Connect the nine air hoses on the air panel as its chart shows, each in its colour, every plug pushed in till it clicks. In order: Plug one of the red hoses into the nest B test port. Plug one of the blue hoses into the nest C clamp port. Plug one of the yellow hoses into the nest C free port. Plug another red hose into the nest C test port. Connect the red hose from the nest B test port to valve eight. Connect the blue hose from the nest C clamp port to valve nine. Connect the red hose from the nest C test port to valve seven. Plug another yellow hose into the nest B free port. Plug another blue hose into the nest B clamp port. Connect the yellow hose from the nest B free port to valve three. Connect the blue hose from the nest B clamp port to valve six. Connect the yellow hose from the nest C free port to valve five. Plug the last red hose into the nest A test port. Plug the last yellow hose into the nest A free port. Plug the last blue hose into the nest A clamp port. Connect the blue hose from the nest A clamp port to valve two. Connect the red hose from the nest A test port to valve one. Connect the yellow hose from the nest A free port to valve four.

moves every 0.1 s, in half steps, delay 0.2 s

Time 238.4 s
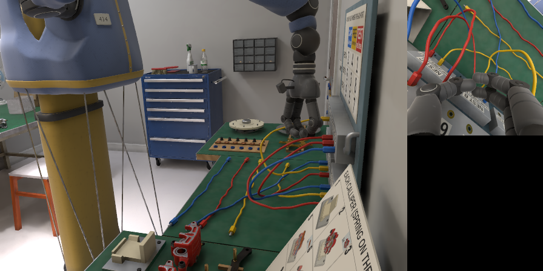C516 R567568473496599489468510594000t500490658i515505659m485505659e477436452

R463486519499528496500t500484502i500519501m500519501
R439482527502546494500t500485500i500520500m500520500
R423484525502560494500
R416490520502566494500e450512450
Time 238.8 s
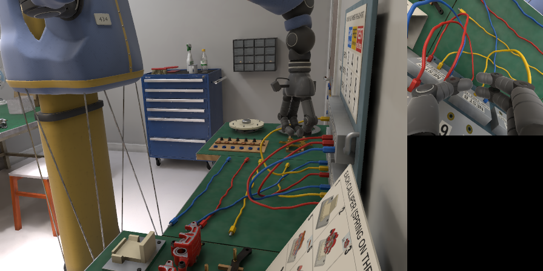C516 R562566475497599488483511598018t500477660i515518660m485518660e471436446

R415500512502568494500i500502500e452498457
R418508504502568494500t500499500e449492458
R418518498502566494500e446510455
R419524490502566494500e438530448
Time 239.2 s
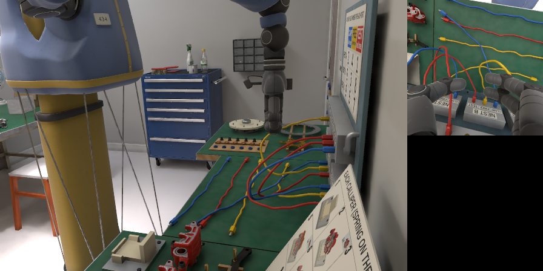C516 R544565478498600491532509594034t500471658i515528660m485528660e460435435

R421530484503568497500e439540450
R422534480503568497500e435540451
R425536479501568496500
R427538480501568496500
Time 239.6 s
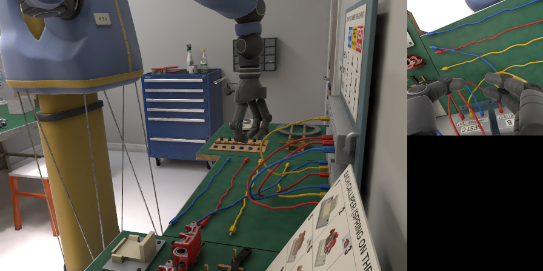C516 R527572475498600493574506567035t500470658i515528660m485528660e447441425

R431540479501566496500
R436544477503566497500
R439546474503566497500
R441550470501566496500
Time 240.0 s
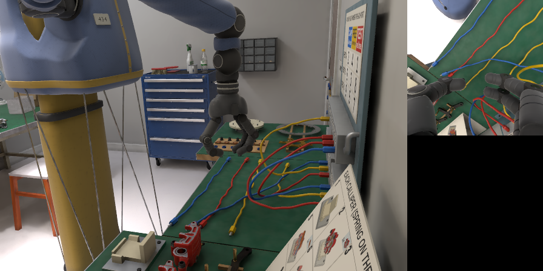C516 R512581470498600495597503524035t500470658i515528660m485528660e433451416

R446552467501566496500
R453556466503566497500
R464560464503566497500
R475560463503564499500
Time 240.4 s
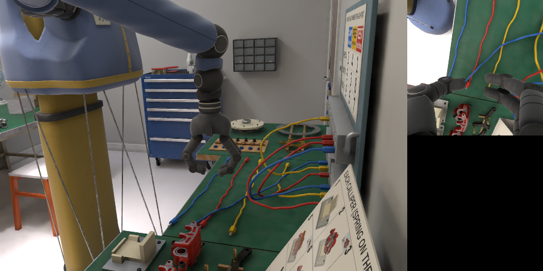C516 R500592463499600497597500474035t500470658i515528660m485528660e419462410

R484552467503552499500e472534494
R494534476501536498500
R497516486501520498500
R497506497501508498500
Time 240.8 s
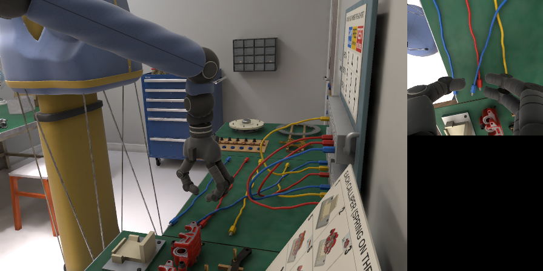C516 R496605455499600500577501437035t500470658i515528660m485528660e413469408

hold
R501496503498500499500
R501496503
hold
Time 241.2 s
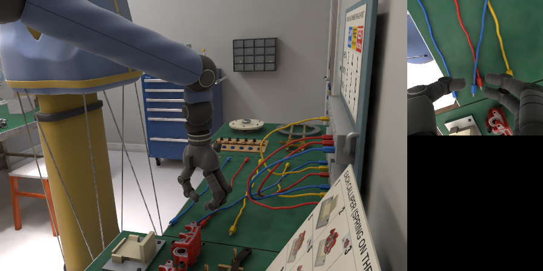C516 R495606453500600500573500432035t500470658i515528660m485528660e412470408

hold
R502506507499502502500t500508500i500493500m500492500
R506514513499506502500t500503499i500499499m500498499
R513524517497508501500t500509496i500493497m500493497
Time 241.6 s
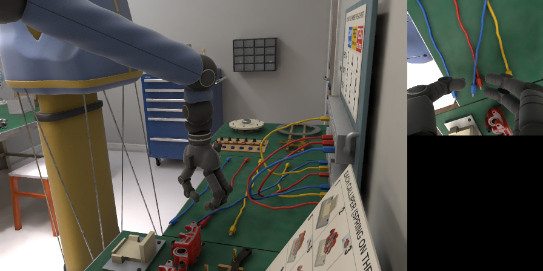C516 R496607453500600500573500432034t500471658i515527660m485528660e413470409

R517532519497508503500t500502500i500495500m500495500
R515538518497508503500i500497501m500496501
R510536512497506501500t500500503i500497502m500497502
R504526508t500502501i500497501m500497501e514514507
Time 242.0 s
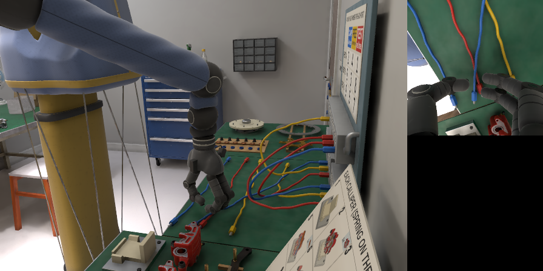C516 R499613457498600499569501428020t500478657i515521659m485520659e420475412

R497516503t500501500i500499500m500499500
R491506495500498500500t500509495i500493496m500492496
R483502489500496500500t500502500i500499500m500499500
R480498484500494500500t500503499i500496499m500496499
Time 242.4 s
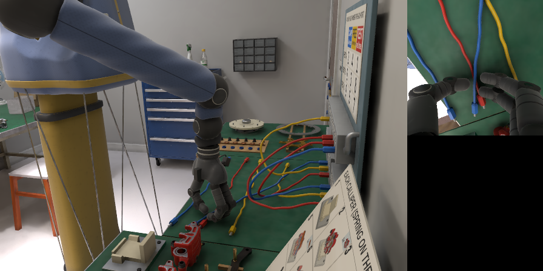C516 R499619457497600498568500426016t500479658i515518660m485518660e421477412

R480498484500494500500t500498502i500502502m500503502
R485498488500494500500m500503501
R491500495m500504501
R496500499m500503501
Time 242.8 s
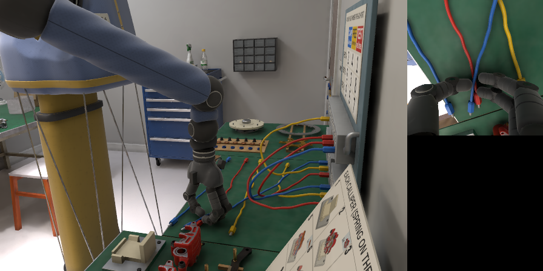C516 R495619454497600498571501429011t500482658i515516659m485515660e417477411

Rm500501500
hold
Rm500499500
hold
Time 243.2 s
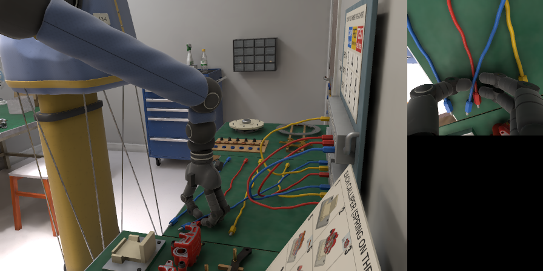C516 R495620453497600498571501430014t500482658i515517660m485518660e417477411

hold
R499500502
hold
R499502504
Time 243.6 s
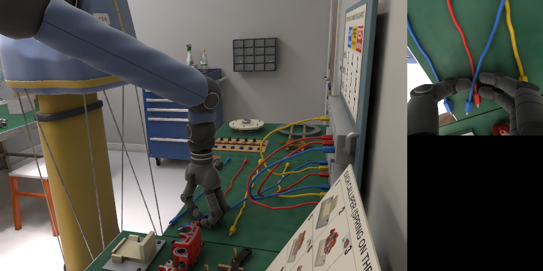C516 R495620453497600498571501430014t500481658i515517660m485518660e417477411

hold
R499496502m500499499
hold
hold
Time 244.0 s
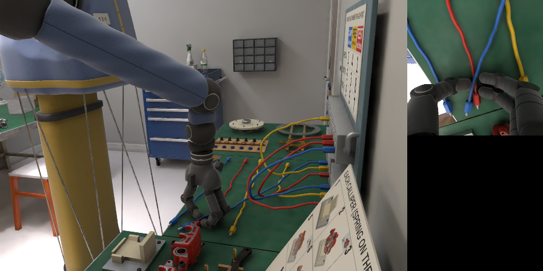C516 R495620453497600498571501430014t500481658i515517660m485518660e417477411

Rt500499501m500499500
hold
hold
hold
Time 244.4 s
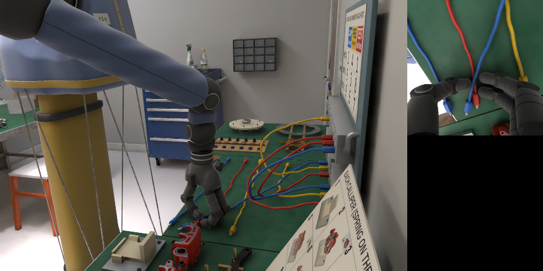C516 R495620453497600498571501430014t500481659i515517660m485517660e417477411

R499500504t500502500i500498500
R499502504t500505499i500495500m500500501
hold
Rt500504500i500495500
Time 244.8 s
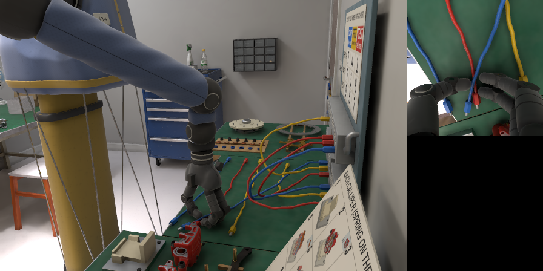C516 R495620453497600498571501430013t500482659i515517660m485517660e417477411

R497502503t500504500i500495500
Ri500495500
Rt500499500i500495500
Ri500495500
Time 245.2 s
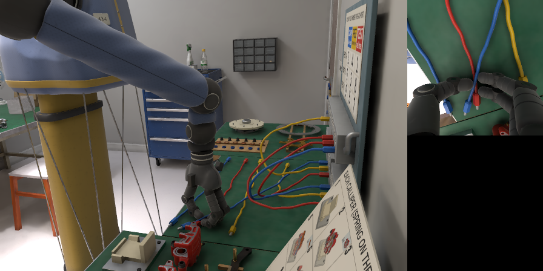C516 R495620453497600498571500430008t500485659i515513660m485517661e417477411

Ri500495500
Ri500495500
Ri500494500
hold
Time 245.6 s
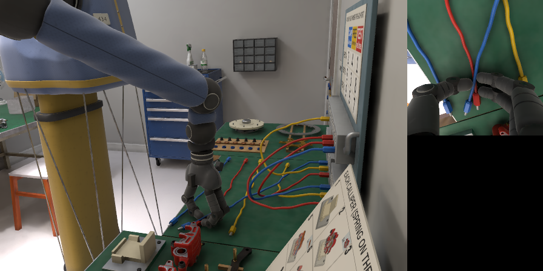C516 R495620453498600498571500430008t500483659i515511660m485517661e417477411

R495498502i500494499m500500499
R495492502500500500500
R497482503501500498500t500501499i500497499m500499499
R499470504t500503498m500497499
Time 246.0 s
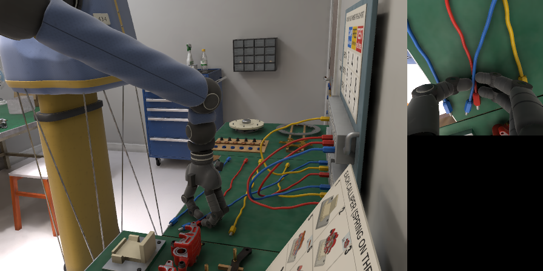C516 R495620453497600498571500430007t500483659i515508661m485518661e416477410

R499460502501500498500t500504498
R499456502501500496500
R499464502
R499474502m500498499
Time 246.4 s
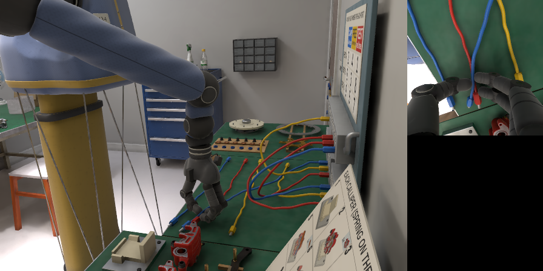C516 R495614453499600499571500430006t500483659i515507660m485516660e412474409

R499484504
Ri500498499
Rt500503498
hold
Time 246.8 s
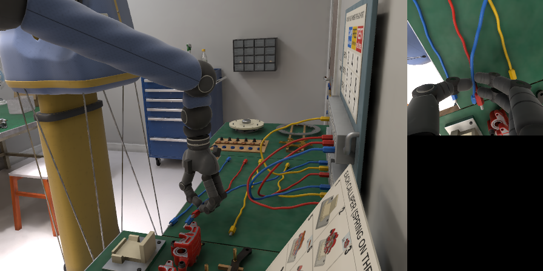C516 R495609453500600499571499430005t500484659i515507660m485515659e411472408

hold
hold
Rm500499500
Rt500499499i500503499m500502500
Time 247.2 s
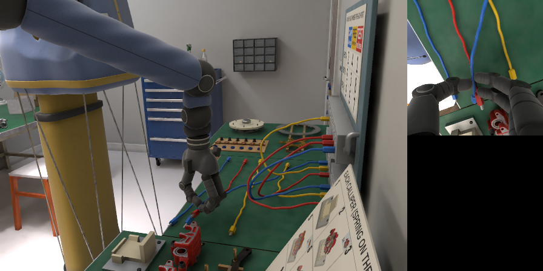C516 R494609453500600499571499430005t500484659i515507660m485515659e411472408

Rt500492500i500513500m500508501
Rt500488501i500519500m500512501
R499498502501500498500t500489501i500517500m500510500
Rt500494500i500510500m500506500
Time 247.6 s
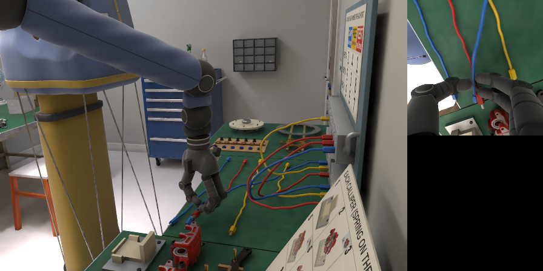C516 R494609453500600499571499430015t500479659i515514660m485519660e411472408

hold
Rt500499499
hold
hold
